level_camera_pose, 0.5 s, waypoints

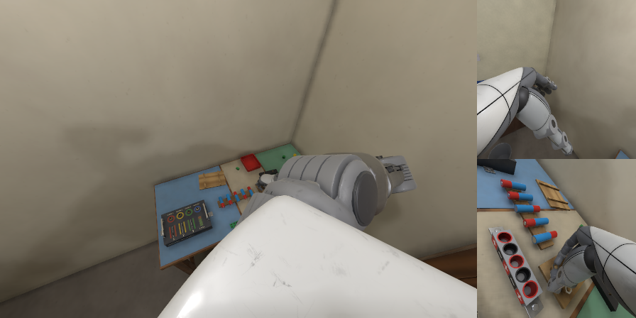R 145 806 490, 0 100 0, -81 0 58, 1, tips 18 38 122, 19 63 123, 7 47 75, -11 43 66. L -417 65 -308, -13 67 73, 99 11 7, 104, tips 9 10 133, 25 -112 135, 7 -113 135, -11 -113 131. Base. Head -58 47. Camera 822, 0 74 68, 100 0 0
R536702373500600500419500558001t500500500i500500500m500500500r500500500 L396516173487567573599511507104t500500500i500500500m500500500r500500500 B500500500 E500500

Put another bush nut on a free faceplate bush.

R536694372500600500419500558000t501507498i501493497m500500495r500501495
